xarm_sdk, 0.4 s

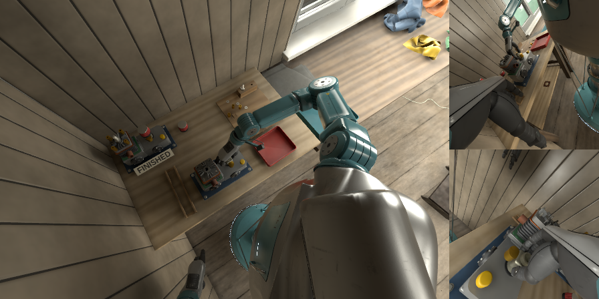R 352 -230 110, 0 1 -100, 55 84 1, 27, tips 15 23 124, 21 65 124, 4 65 123. L 278 184 173, 0 0 -100, -34 94 0, 64, tips 15 7 124, 15 -100 125, 7 -44 75. Base. Camera 234 21 993, 16 -31 -94, -92 -38 -3
right.set_servo_cartesian([351.8, -230.0, 110.5, 179.4, -0.5, 146.7])
right.set_gripper_position(240)
right.move_thumb(15.3, 22.9, 124.1)
right.move_index(21.4, 64.7, 124.1)
right.move_middle(3.9, 65.1, 123.0)
left.set_servo_cartesian([278.2, 183.6, 173.2, -179.9, 0.0, -159.9])
left.set_gripper_position(569)
left.move_thumb(15.4, 7.3, 124.2)
left.move_index(14.8, -100.3, 124.9)
left.move_middle(6.6, -43.6, 74.5)
base.move(0.0, 0.0, 0.0)

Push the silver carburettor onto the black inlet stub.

right.set_servo_cartesian([350.5, -233.1, 104.4, 180.1, -0.9, 146.6])
right.set_gripper_position(111)
right.move_thumb(20.5, 68.6, 103.3)
right.move_index(19.5, 36.7, 112.4)
right.move_middle(4.4, 52.6, 118.8)
left.set_servo_cartesian([280.2, 182.7, 173.2, -180.0, 0.0, -159.9])
left.set_gripper_position(572)
left.move_thumb(15.4, 7.1, 124.3)
left.move_index(14.8, -101.0, 124.7)
left.move_middle(6.6, -43.6, 74.7)
base.move(0.0, -0.1, 0.0)
